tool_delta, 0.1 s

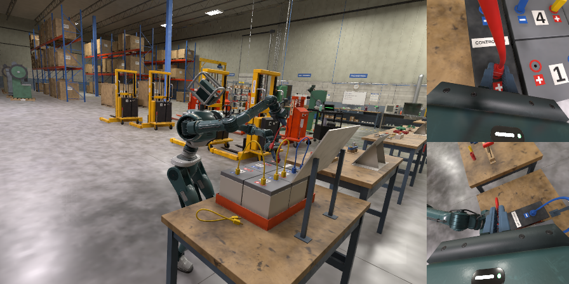R 480 184 1543, 60 69 40, 55 0 -83, 6. L 474 437 1559, 29 72 -63, -92 2 -40, 19. Base. Camera 665, 2 22 98, 100 -7 0

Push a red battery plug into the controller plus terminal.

R500499499500500500494 L501500496500500500481 B500500500
